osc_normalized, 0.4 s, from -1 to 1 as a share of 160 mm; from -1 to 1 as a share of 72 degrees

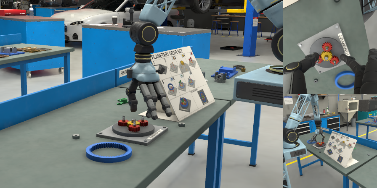R 488 314 953, 0 1 -100, -95 32 1, 67, tips 0 -46 176, 30 119 162, 0 44 178, -30 115 165. Camera -345 1546 1351, 55 -81 -22, -82 -57 3

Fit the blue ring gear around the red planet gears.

[-0.057, 0.341, 0.054, -0.001, -0.002, -0.048, -0.33, 0.000, -0.088, 0.002, 0.000, 0.017, -0.014, 0.000, 0.088, 0.002, 0.000, 0.024, -0.020]
